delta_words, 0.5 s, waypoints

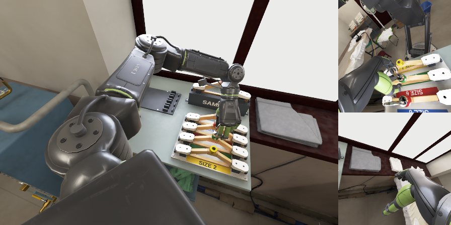R 515 240 153, 0 100 0, 81 0 59, 96, tips 15 -12 123, 21 106 124, 4 106 125, -13 107 122, -28 104 102. L 199 496 352, -1 100 1, 5 -1 100, 40, tips 15 -20 124, 24 -74 125, 6 -75 125, -10 -40 66, -22 -39 59. Base. Head 54 48. Camera 639, 0 74 67, 100 0 0

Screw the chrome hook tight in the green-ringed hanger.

R right 0 L left 4 away 4 ccw 57 tipright 1t500500500i500500500m500500500r500500500l500500500 B500500500
